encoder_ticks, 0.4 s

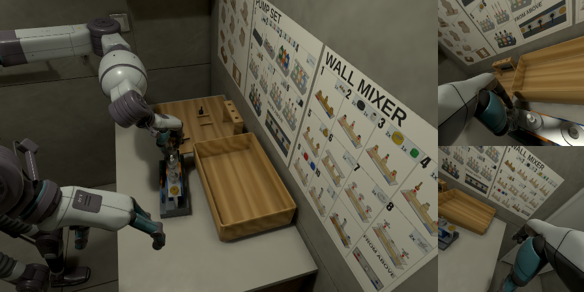R joints 61 60 -17 125 60 -99 38, 614 -356 1209, 0 0 -100, 100 0 0, 119, tips 21 -14 152, 30 130 154, 6 130 154. L joints 103 32 -93 109 54 -106 120, 693 74 1032, -1 0 -100, -70 -71 1, 12, tips 22 -36 153, 23 -83 155, 9 -53 89. Torso joints 514. Camera 764 -637 1711, 10 72 -69, 99 -11 2
2747,2735,1859,3466,2736,921,2483,119,21,-14,152,30,130,154,6,130,154,3225,2408,994,3288,2658,841,3410,12,22,-36,153,23,-83,155,9,-53,89,514

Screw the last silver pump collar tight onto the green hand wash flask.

2748,2736,1861,3465,2737,921,2482,119,21,-14,152,30,130,154,6,130,155,3256,2544,958,3364,2625,1234,2900,0,22,-45,150,25,-72,152,9,-54,83,513
